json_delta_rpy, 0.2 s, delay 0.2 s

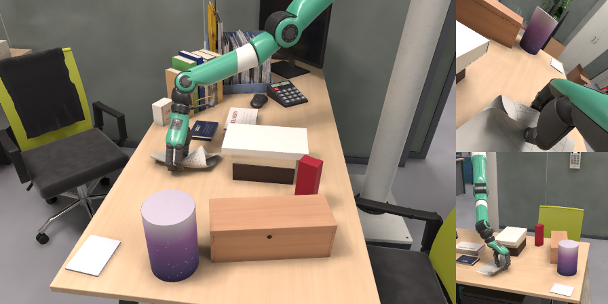R 685 379 751, 2 -5 -100, 21 98 -5, 24, tips 22 37 153, 30 80 154, 6 83 155. Camera 430 1356 1452, 8 -83 -55, -100 -10 0

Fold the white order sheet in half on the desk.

{"arm": {"position": {"x": 0.6, "y": 2.4, "z": 2.2}, "rotation": {"roll": 2.9, "pitch": -0.8, "yaw": 0.0}, "grip": 0.40, "thumb": {"thumb_x": -0.1, "thumb_y": -3.5, "thumb_z": -0.5}, "index": {"index_x": 0.0, "index_y": 1.5, "index_z": -0.2}, "middle": {"middle_x": 0.0, "middle_y": 1.7, "middle_z": -0.4}}}
